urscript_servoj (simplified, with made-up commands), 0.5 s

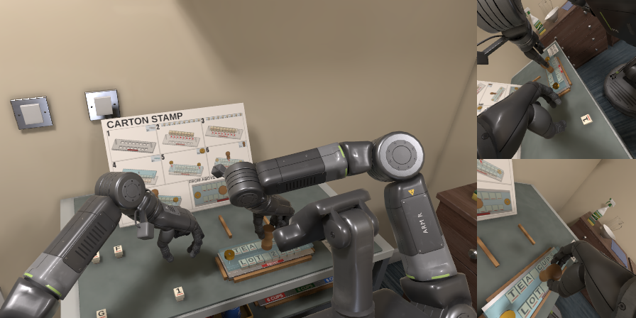R joints 159 1 -109 93 120 -109 145, 449 -21 100, 0 -2 -100, 34 -94 2, 29, tips 14 23 124, 24 67 125, 6 67 125, -10 42 56, -22 42 51. L joints 146 62 -98 107 137 -79 -36, 437 202 110, 0 0 -100, -8 100 0, 33, tips 15 -23 124, 24 -71 126, 7 -71 126, -10 -41 65, -21 -39 59. Torso joints 95. Base. Camera -158 330 723, 78 -34 -52, -38 -93 4
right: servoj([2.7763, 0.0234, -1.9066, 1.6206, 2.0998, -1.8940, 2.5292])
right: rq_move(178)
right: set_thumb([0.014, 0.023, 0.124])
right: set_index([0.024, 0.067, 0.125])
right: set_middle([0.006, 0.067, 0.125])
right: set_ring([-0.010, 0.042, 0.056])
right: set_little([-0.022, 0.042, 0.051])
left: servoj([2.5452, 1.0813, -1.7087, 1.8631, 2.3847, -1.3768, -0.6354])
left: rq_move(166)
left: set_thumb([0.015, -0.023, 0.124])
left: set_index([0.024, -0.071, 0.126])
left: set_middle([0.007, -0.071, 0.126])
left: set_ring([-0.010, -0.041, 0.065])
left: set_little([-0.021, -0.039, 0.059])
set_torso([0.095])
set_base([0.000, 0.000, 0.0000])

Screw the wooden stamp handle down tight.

right: servoj([2.6517, 0.3852, -1.6481, 2.0235, 1.6485, -1.5602, 1.7228])
right: rq_move(160)
right: set_thumb([0.014, 0.021, 0.124])
right: set_index([0.024, 0.071, 0.125])
right: set_middle([0.006, 0.071, 0.125])
right: set_ring([-0.011, 0.042, 0.056])
right: set_little([-0.021, 0.041, 0.052])
left: servoj([2.5472, 1.0824, -1.7074, 1.8627, 2.3857, -1.3788, -0.6349])
set_base([0.000, 0.000, -0.0002])
